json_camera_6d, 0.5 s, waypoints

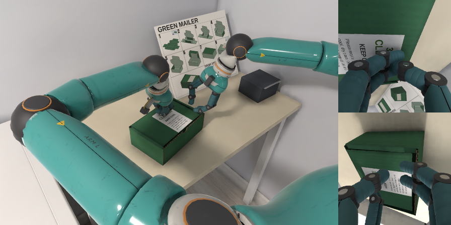R 88 -27 822, -44 65 61, 66 70 -27, 14, tips 0 -16 145, 12 15 147, -12 15 147. L -27 -11 839, 3 42 91, -80 -53 27, 0, tips 0 0 141, 12 5 142, -12 3 143. Base. Camera 617, 2 -77 -64
{"right": {"position": [0.088, -0.027, 0.822], "rotation": [0.605, -0.288, 0.742, 0.661, 0.702, -0.266], "gripper": 0.014, "thumb": [0.000, -0.016, 0.145], "index": [0.012, 0.015, 0.147], "middle": [-0.012, 0.015, 0.147]}, "left": {"position": [-0.027, -0.011, 0.839], "rotation": [-0.593, 0.739, -0.320, -0.804, -0.528, 0.272], "gripper": 0.000, "thumb": [0.000, 0.000, 0.141], "index": [0.012, 0.005, 0.142], "middle": [-0.012, 0.003, 0.143]}, "base": [0.000, 0.000, 0.000]}

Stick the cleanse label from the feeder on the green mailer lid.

{"right": {"position": [0.078, -0.020, 0.840], "rotation": [0.578, -0.160, 0.801, 0.692, 0.616, -0.377], "gripper": 0.014, "thumb": [0.000, -0.015, 0.145], "index": [0.012, 0.015, 0.147], "middle": [-0.012, 0.015, 0.147]}, "left": {"position": [-0.028, -0.011, 0.840], "rotation": [-0.593, 0.739, -0.319, -0.805, -0.527, 0.273], "gripper": 0.000, "thumb": [0.000, -0.021, 0.126], "index": [0.012, 0.021, 0.132], "middle": [-0.012, 0.021, 0.132]}, "base": [0.000, 0.000, -0.001]}
